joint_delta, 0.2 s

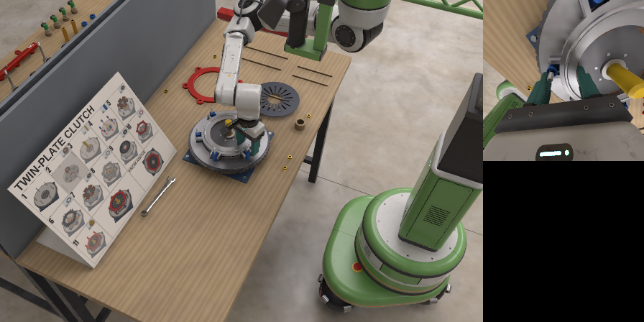R joints 17 76 -109 121 -112 82 36, 556 226 74, 0 0 -100, 95 -32 1, 52. Torso joints 499. Base. Camera 165 1132 1250, 26 -56 -79, -91 -42 0

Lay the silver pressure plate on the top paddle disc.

R500500500500500500500511 B500500500
